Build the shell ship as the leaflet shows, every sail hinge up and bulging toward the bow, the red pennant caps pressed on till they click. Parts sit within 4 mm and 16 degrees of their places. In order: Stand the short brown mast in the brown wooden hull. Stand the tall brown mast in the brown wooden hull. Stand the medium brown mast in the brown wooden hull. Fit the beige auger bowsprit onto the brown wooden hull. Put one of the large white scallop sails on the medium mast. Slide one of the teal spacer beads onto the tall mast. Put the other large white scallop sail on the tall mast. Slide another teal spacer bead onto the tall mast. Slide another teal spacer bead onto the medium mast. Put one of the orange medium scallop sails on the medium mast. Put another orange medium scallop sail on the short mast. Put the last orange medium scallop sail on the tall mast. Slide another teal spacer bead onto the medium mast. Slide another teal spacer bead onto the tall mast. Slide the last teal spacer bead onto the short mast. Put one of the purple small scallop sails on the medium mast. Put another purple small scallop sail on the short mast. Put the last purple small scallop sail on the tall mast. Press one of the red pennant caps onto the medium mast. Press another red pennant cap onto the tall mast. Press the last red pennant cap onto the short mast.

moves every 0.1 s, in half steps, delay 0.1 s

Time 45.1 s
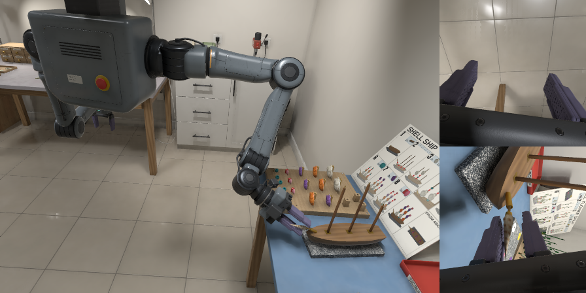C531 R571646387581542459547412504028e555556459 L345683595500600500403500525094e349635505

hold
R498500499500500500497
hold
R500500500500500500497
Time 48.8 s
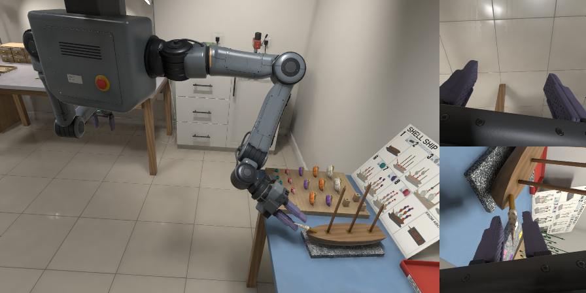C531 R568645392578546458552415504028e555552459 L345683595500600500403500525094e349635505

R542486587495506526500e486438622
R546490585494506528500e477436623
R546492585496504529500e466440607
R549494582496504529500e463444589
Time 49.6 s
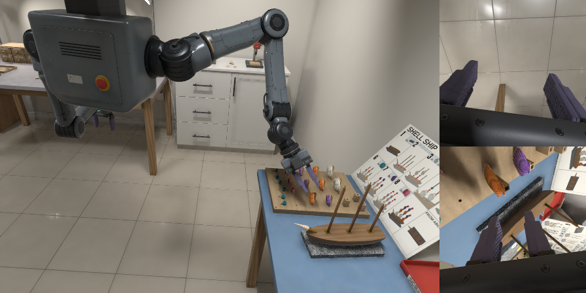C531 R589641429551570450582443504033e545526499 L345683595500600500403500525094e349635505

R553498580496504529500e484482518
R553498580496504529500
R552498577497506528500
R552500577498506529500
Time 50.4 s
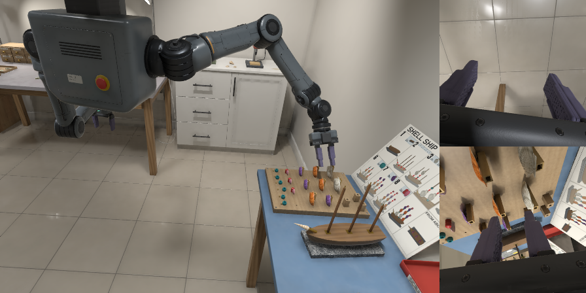C531 R614641465514582444598483499033e542531507 L345683595500600500403500525094e349635505

R550516563499504524500e522596484
R541516546500502517500
R525510524498502509500
hold
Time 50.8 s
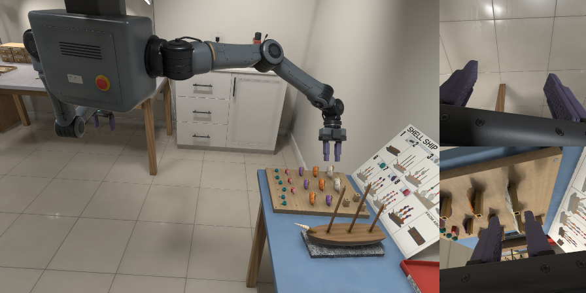C531 R624644477499582442600499497033e547551504 L345683595500600500403500525094e349635505

hold
hold
R501514498
R499528494502498501500
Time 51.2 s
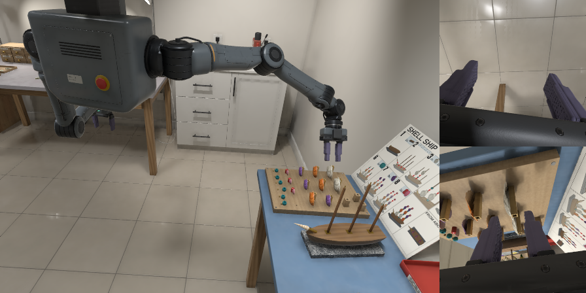C531 R624645477499582442600499496033e547553502 L345683595500600500403500525094e349635505

R497540490
R498544489
R500540490
R502530494500500500467
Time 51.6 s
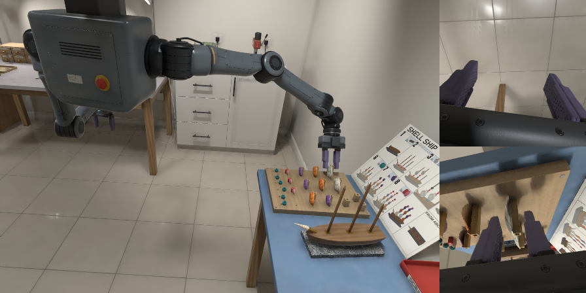C531 R624654475498582443600500497033e548560500 L345683595500600500403500525094e349635505

R501518496e506528479
R500510497e504516485
Re499506494
hold
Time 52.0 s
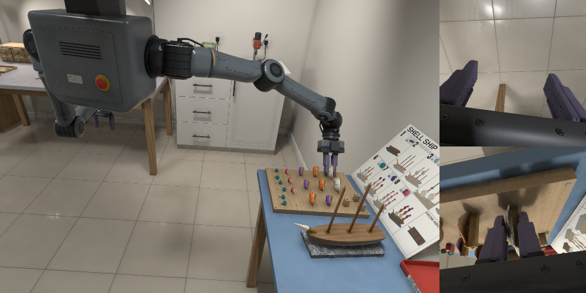C531 R624657474498582442600500497019e549566496 L345683595500600500403500525094e349635505

hold
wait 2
R499494502
R499482502
R502466501
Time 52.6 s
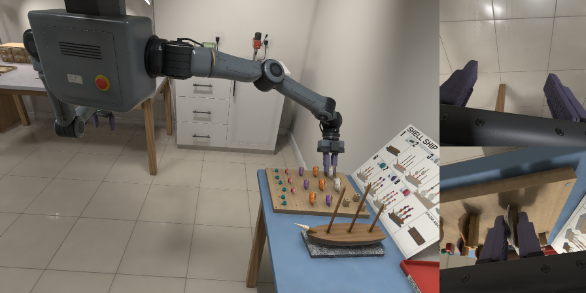C531 R624657474498582443600500497019e549566496 L345683595500600500403500525094e349635505

R501452496
R492442471
R483436442
R478434423500498500500
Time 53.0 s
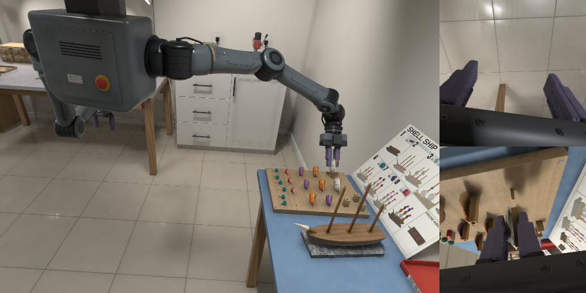C531 R623647472499582443600500498019e548556501 L345683595500600500403500525094e349635505

R474438415
R469442414499498502500
R468444413499496502500
R466444412
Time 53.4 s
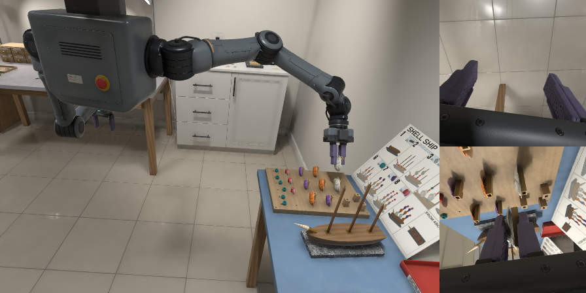C531 R617633454500582443600500499019e545543507 L345683595500600500403500525094e349635505

R466446412500496500500
R466448412
R463448412499498502500
R463448412499496502500
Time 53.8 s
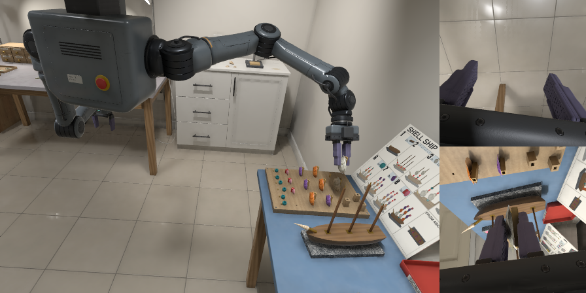C531 R610621434501583444600500502019e543537508 L345683595500600500403500525094e349635505

R462450411
R460452410500498500500
R460452410500496500500
R460454410
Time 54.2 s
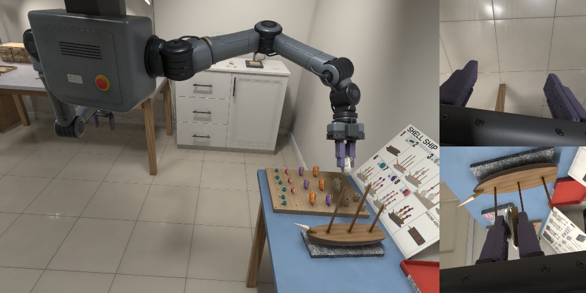C531 R601609414503583444600500505019e545535505 L345683595500600500403500525094e349635505

R459458411497498500500
R463468422e514492465
R471478438500498500500
R485490466
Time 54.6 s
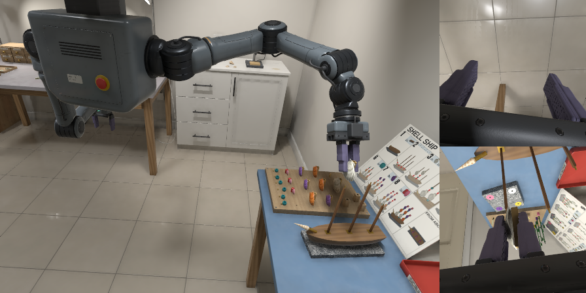C531 R592600395504582443600500507019e548533498 L345683595500600500403500525094e349635505

R496498489
hold
hold
R499510502
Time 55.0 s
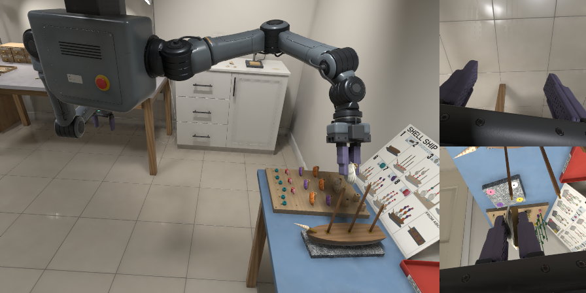C531 R590599391504582443600500508019e549533495 L345683595500600500403500525094e349635505

R496522502
R496532502498502499500
R499542502
R500562500500500500500
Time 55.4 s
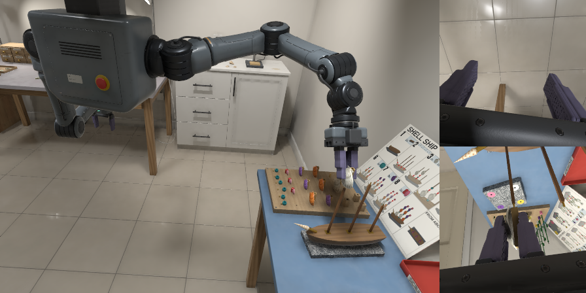C531 R589603391504582443600500507019e549534495 L345683595500600500403500525094e349635505

R501578498
R500584500
R499586502
R500586500
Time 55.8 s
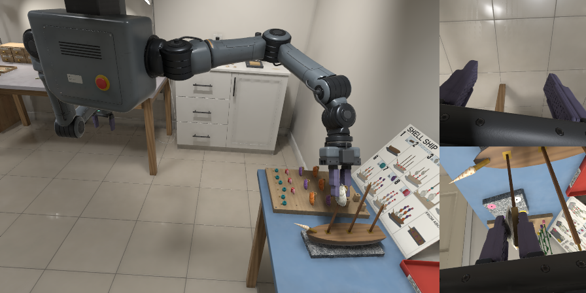C531 R589620391504582443600500507019e551541493 L345683595500600500403500525094e349635505

R500584500
R500584500e508528479
R502580501e508526476
R502556501e504518481
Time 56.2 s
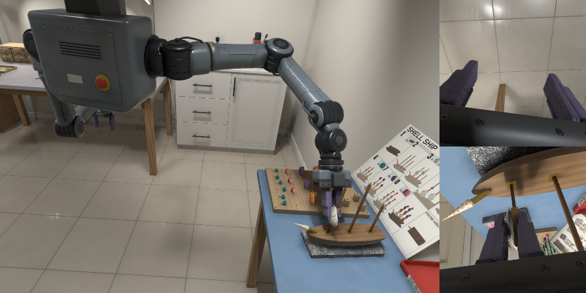C531 R589639391504582443600500507019e552548489 L345683595500600500403500525094e349635505

R500528500500500500514
R500510500
R500504500
hold
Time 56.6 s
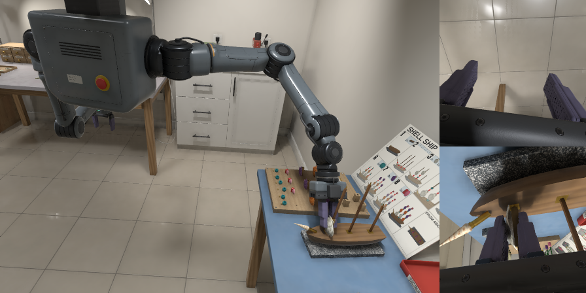C531 R590647391504582443600500507019e553550486 L345683595500600500403500525094e349635505

hold
hold
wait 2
R497494530
R493488560500498500494
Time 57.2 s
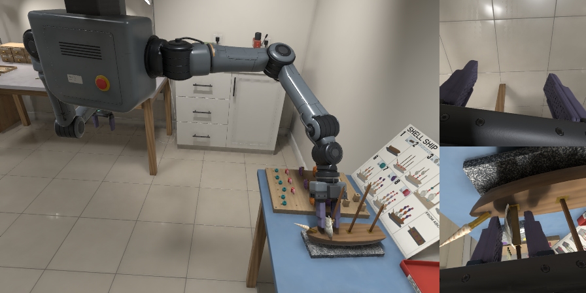C531 R590647391504582443600500507033e553551486 L345683595500600500403500525094e349635505

R487490583
R479494592500496500500
R473496595497494500500
R473498595497494500500e457478577
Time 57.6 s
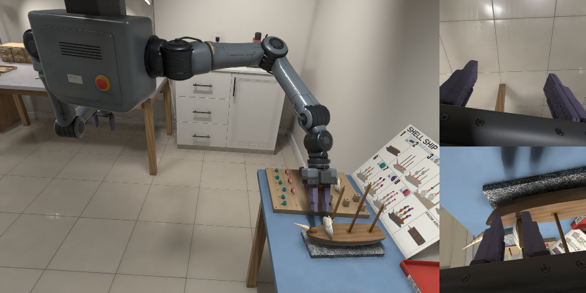C531 R587645408505582443600500509027e548547501 L345683595500600500403500525094e349635505

R475502594497494500500e455478569
R473504592497496500500
R471504591497494500500
R470506593497494500500
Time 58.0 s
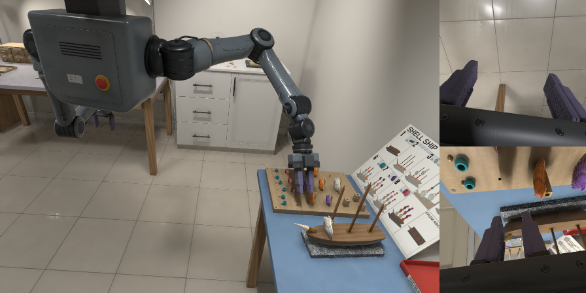C531 R581645429508581441599500514027e538543518 L345683595500600500403500525094e349635505

R472508594496494499500
R471510591496494499500e441490551
R470516590496494499500e445490543
R469520587496494499500
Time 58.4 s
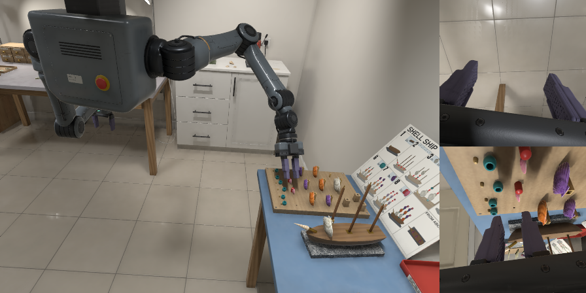C531 R574647450512579440598500519027e524541531 L345683595500600500403500525094e349635505

R475522574496494499500
R481520556496496499500
R490512530
R498504509
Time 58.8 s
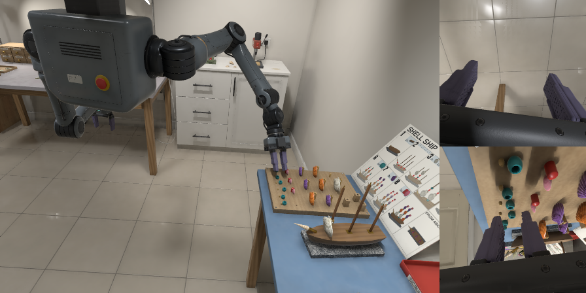C531 R569651466515577438597500523027e514542539 L345683595500600500403500525094e349635505

hold
hold
R501514496e498522503
R502530491e495544506
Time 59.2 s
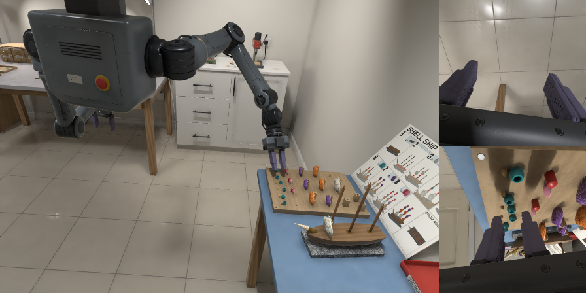C531 R569652467515576437597500523027e513543539 L345683595500600500403500525094e349635505

R501532488
R502528491500500500473
R501520496
R501512498e496520502
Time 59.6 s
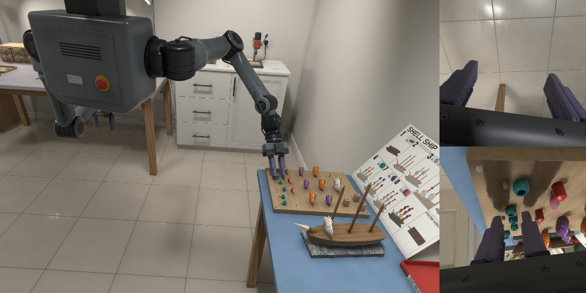C531 R569658465515576437597500523027e513551539 L345683595500600500403500525094e349635505

hold
hold
hold
hold
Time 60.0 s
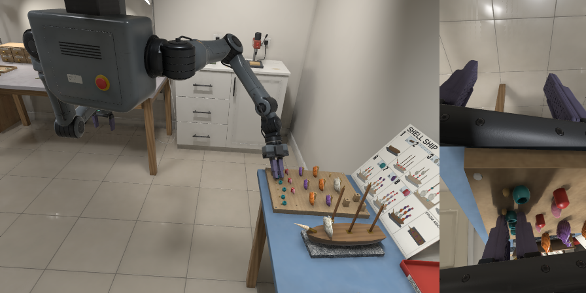C531 R569660465515576437597500523014e513553540 L345683595500600500403500525094e349635505

hold
R500486500
R502470494
R515452474
R529438452500504500500
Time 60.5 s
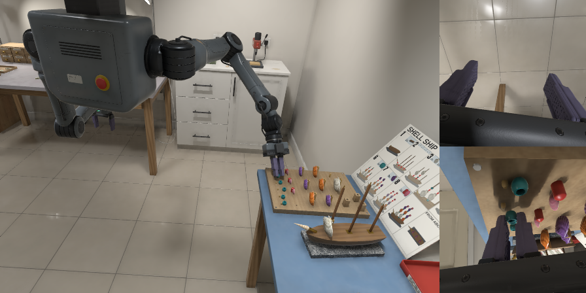C531 R569657465515577437597500523014e512551540 L345683595500600500403500525094e349635505

R538434433500508503500
R541436426499506502500e551470463
R541438423500506500500e550474460
R542440421500506500500e550480457
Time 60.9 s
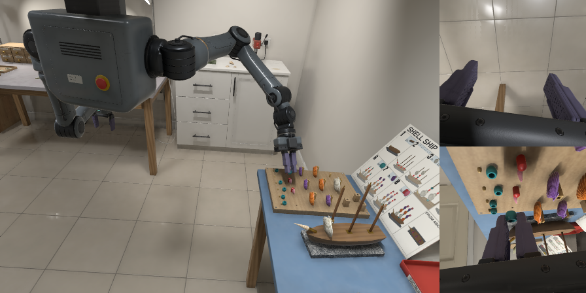C531 R577643451512577437598501519014e520544535 L345683595500600500403500525094e349635505

R543442423500506500500e549480455
R545442421498508499500
R545440421498508499500
R542442421500506500500
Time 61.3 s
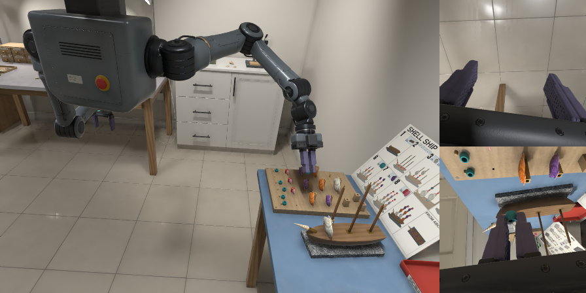C531 R586629433508577436599500513014e531540525 L345683595500600500403500525094e349635505

R542444421500506500500
R543444420500506500500
R543442420
R542442421501502498500e536478429
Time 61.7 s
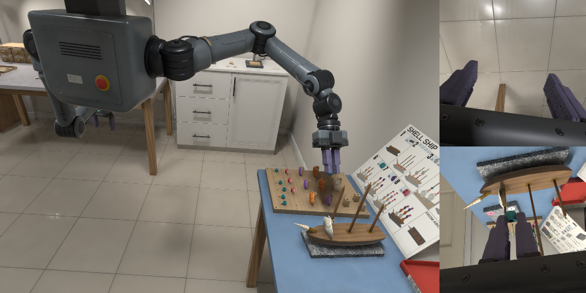C531 R596616415505577436600501508014e541536512 L345683595500600500403500525094e349635505

R541444419e533478427
R540446420498500499500e529486429
R533454430
R525464446
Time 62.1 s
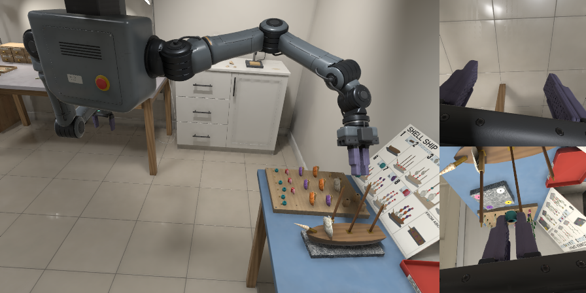C531 R605604397504577436600500507014e548532496 L345683595500600500403500525094e349635505

R512480471
R503494492
hold
hold
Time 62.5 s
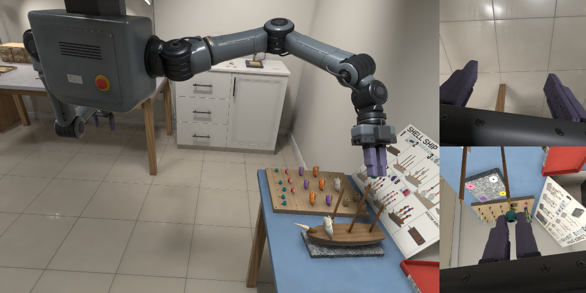C531 R608599390505577436600500508014e550531489 L345683595500600500403500525094e349635505

R500512500
R500522500
R500524500
R500520500
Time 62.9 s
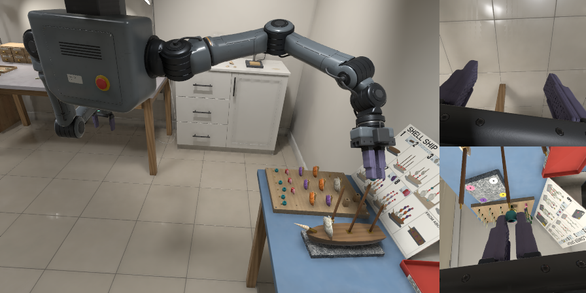C531 R608601390505576436600500507014e551532489 L345683595500600500403500525094e349635505

R500518500
R500522500
R500552500
R500582500
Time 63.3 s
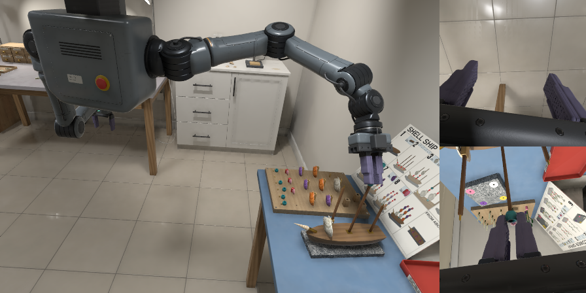C531 R608606390505576436600500508014e551534488 L345683595500600500403500525094e349635505

R498592499500500500500
R500592500
R500594500e508534479
R500594500
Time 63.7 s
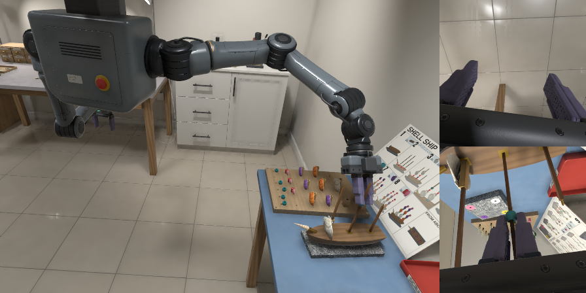C531 R608625390504577436600500507014e553544485 L345683595500600500403500525094e349635505

R499594502
R499588502
R500558500
R500528500500500500513
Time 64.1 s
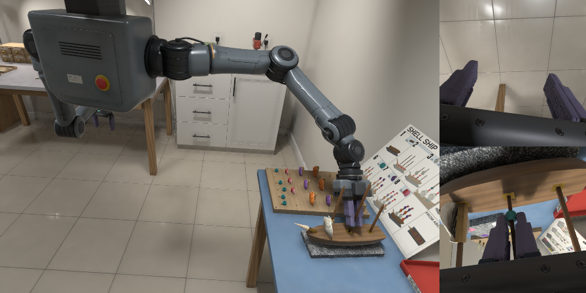C531 R608646390504577436600500507014e555553479 L345683595500600500403500525094e349635505

R500512503
hold
R502502501
hold
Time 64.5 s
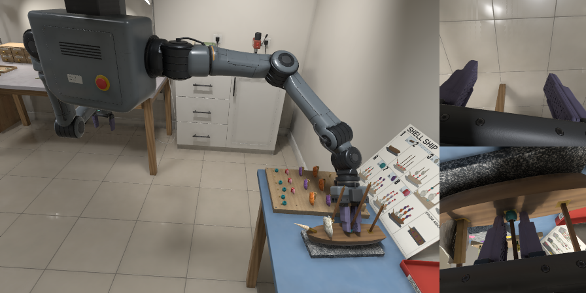C531 R608650390504576436600500507027e555555478 L345683595500600500403500525094e349635505

hold
hold
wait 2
R500494527
R501488558500502500506
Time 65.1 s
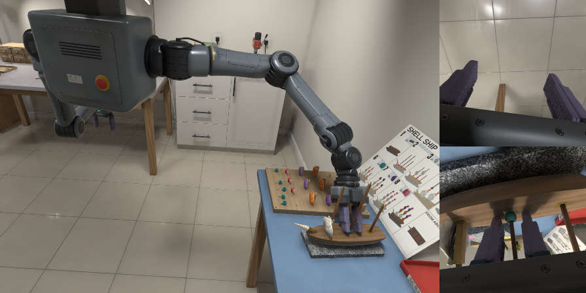C531 R608650390504576436600500507027e555555478 L345683595500600500403500525094e349635505

R509486582
R515484589500504500500
R521484591500506500500e491480541
R526486592500506500500e492482534
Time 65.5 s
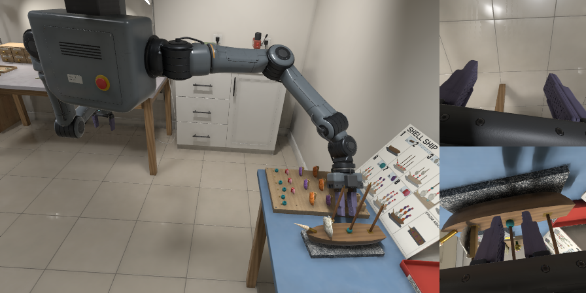C531 R610647406504577436600500506027e553552489 L345683595500600500403500525094e349635505

R526488592e490486530
R527488593500504500500
R529490592500506500500
R527492590
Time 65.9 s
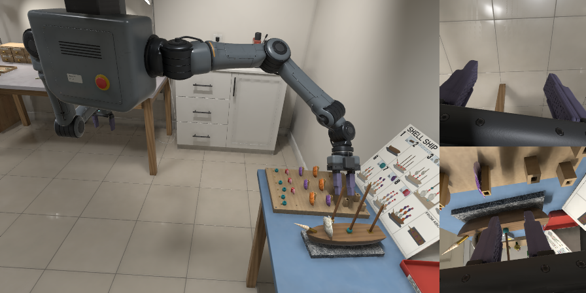C531 R616644427501577436600500502033e550548496 L345683595500600500403500525094e349634505

R526496592500504500500
R521502591500504500500
R517506578500504500500
R511510561
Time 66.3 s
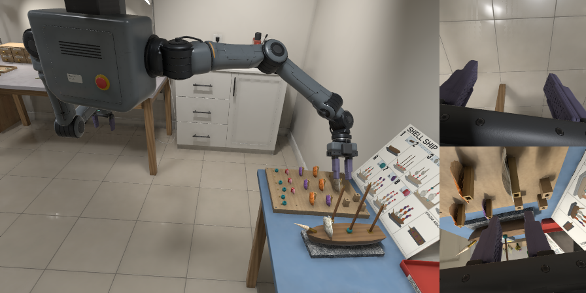C531 R622643448499577436600500498033e549551499 L345683595500600500403500525094e349634505

R506508532500502500500
R503502510
hold
hold
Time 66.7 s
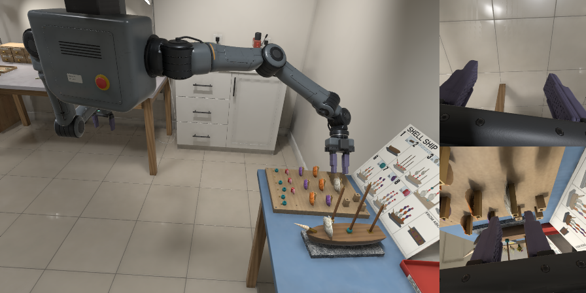C531 R623645456498576436600500497033e549554499 L345683595500600500403500525094e349634505

R500524493
R500548487
R498554483
R500548487502500501467
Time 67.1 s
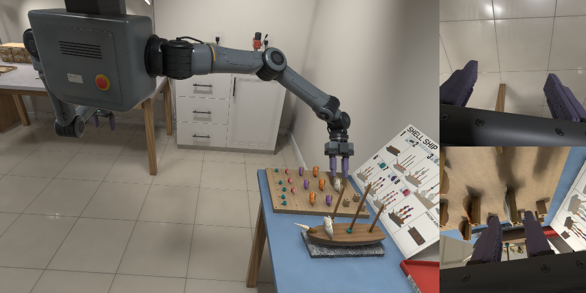C531 R623650455498576436600500497033e549558497 L345683595500600500403500525094e349634505

R500532493
R500514497
hold
hold
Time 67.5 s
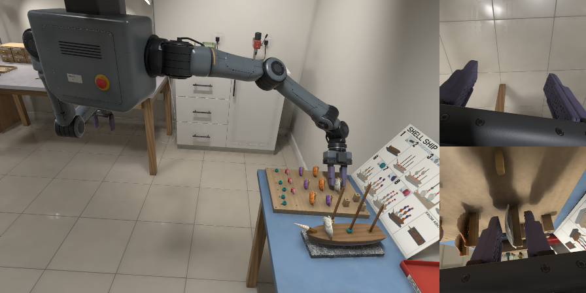C531 R623657453497577436600501497033e550564493 L345683595500600500403500525094e349634505

hold
hold
R500500500
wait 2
R501490498
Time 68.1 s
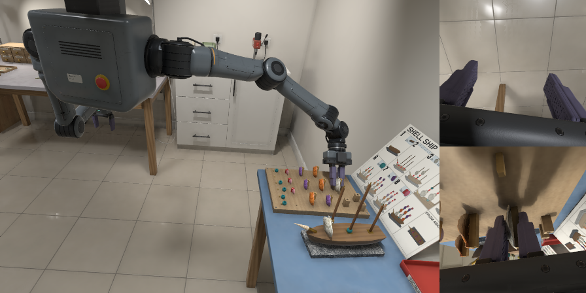C531 R623657453498577436600501497019e550564494 L345683595500600500403500525094e349634505

R501480498
R500466500
R500452497
R497440478498498499500e496456525
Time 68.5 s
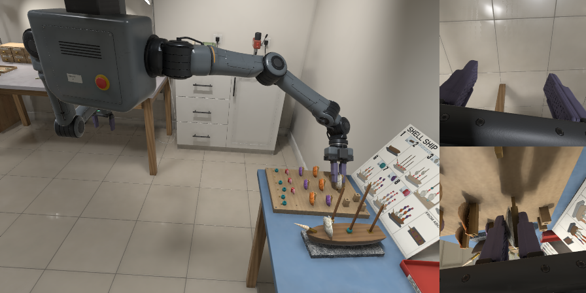C531 R623651453498577436600500497019e550560495 L345683595500600500403500525094e349634505

R495432456e497450520
R492428441499496502500
R488426433499494502500
R487428430500494500500
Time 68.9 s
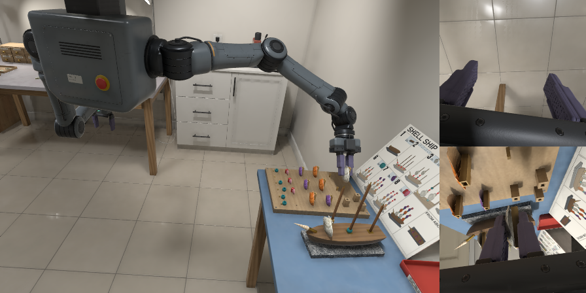C531 R622636442500577436600500500019e549549500 L345683595500600500403500525094e349635505

R485430431500496500500
R483430430499496502500
R482432431499494502500
R480434430500494500500
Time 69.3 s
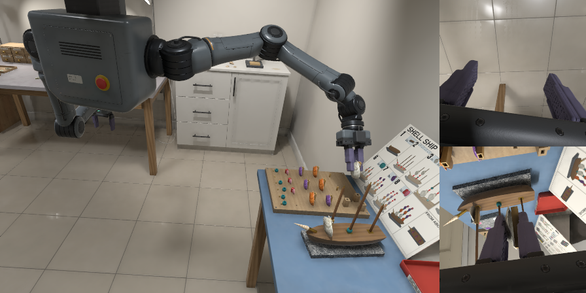C531 R618620427502577436600500504019e547538501 L345683595500600500403500525094e349635505

R479434429500496500500
R477434428
R473436427
R472442424e502472477
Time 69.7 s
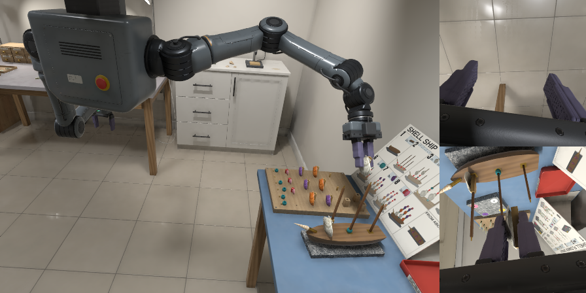C531 R613605411504577436600500507019e547532499 L345683595500600500403500525094e349635505

R473450422e504476471
R477468428e507488470
R485484441
R491494466
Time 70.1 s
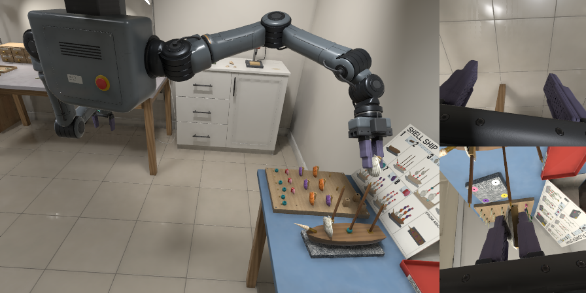C531 R607596395504577436600500507019e548527492 L345683595500600500403500525094e349635505

R499498492498498499500
hold
hold
hold
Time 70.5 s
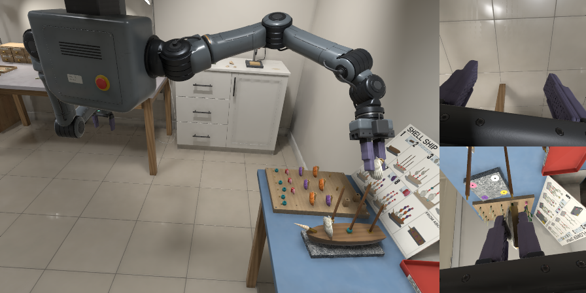C531 R607596392505577436600500508019e549527491 L345683595500600500403500525094e349635505

Re504518501
Re508538506
Re511554506
Re509548502
